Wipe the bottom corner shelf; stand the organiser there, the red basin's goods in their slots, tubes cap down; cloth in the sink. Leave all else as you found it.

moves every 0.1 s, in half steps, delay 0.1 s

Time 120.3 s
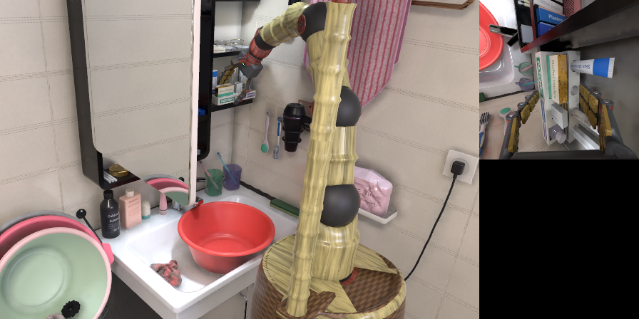C523 R501606657459581541442442557088e555525528

R495502493501500498500
R498502495
R500502496
R502500496
R502502496
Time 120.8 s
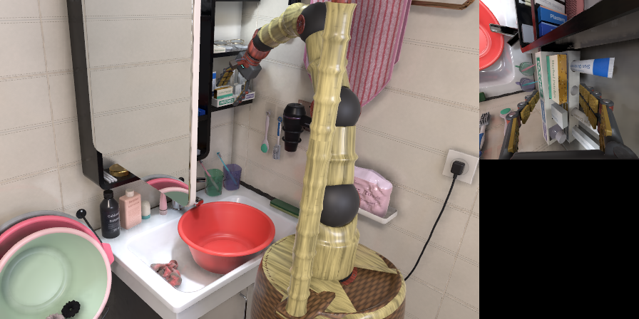C523 R500607657460582541441442557088e555525528

R502502496
R500502496
R500494496
hold
hold
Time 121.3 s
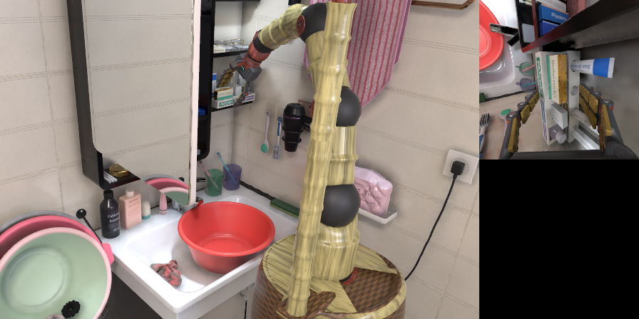C523 R501609657459582541441442557088e555525529

hold
hold
hold
R500494496502500501512
R500496496500500500500
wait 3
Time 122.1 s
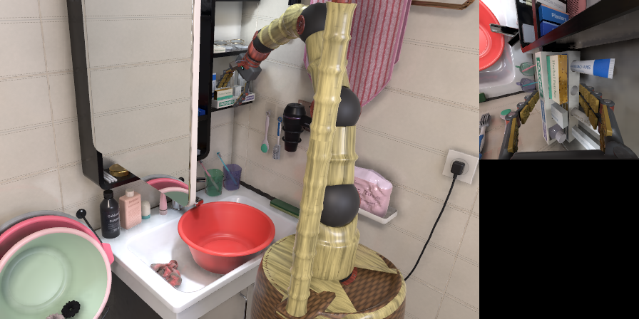C523 R501609657460582541441442557091e555525529

hold
hold
R503490495506500506500
R505476491515500515500
R509464487521500520500
